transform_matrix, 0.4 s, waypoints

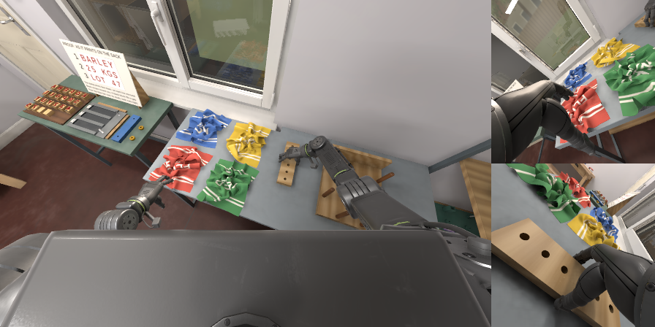R 519 -223 17, 0 0 -100, 31 95 0, 72, tips 13 -2 104, 20 86 105, 5 79 105, -8 33 55, -18 33 50. L 307 297 167, 21 -3 -98, -97 13 -21, 81, tips 13 11 103, 20 -89 104, 5 -90 105, -8 -33 56, -18 -33 50. Base. Head 0 62. Camera 116 0 761, 47 0 -88, 0 -100 0
right matrix: -0.951 0.309 0.004 0.519 0.309 0.951 0.001 -0.223 -0.004 0.002 -1.000 0.017; gripper: 0.072; thumb: 0.013 -0.002 0.104; index: 0.020 0.086 0.105; middle: 0.005 0.079 0.105; ring: -0.008 0.033 0.055; little: -0.018 0.033 0.050
left matrix: -0.137 -0.969 0.206 0.307 -0.991 0.135 -0.028 0.297 -0.001 -0.208 -0.978 0.167; gripper: 0.081; thumb: 0.013 0.011 0.103; index: 0.020 -0.089 0.104; middle: 0.005 -0.090 0.105; ring: -0.008 -0.033 0.056; little: -0.018 -0.033 0.050
base: 0.000 0.000 0.000
head: 0.001 1.081

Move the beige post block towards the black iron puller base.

right matrix: -0.951 0.309 0.004 0.519 0.309 0.951 0.001 -0.222 -0.004 0.002 -1.000 0.018; gripper: 0.053; thumb: 0.014 0.018 0.105; index: 0.020 0.078 0.108; middle: 0.005 0.071 0.105; ring: -0.008 0.033 0.052; little: -0.018 0.033 0.048
left matrix: -0.137 -0.969 0.207 0.307 -0.991 0.135 -0.027 0.297 -0.002 -0.209 -0.978 0.167; thumb: 0.013 0.010 0.103; index: 0.019 -0.089 0.104; middle: 0.006 -0.090 0.105
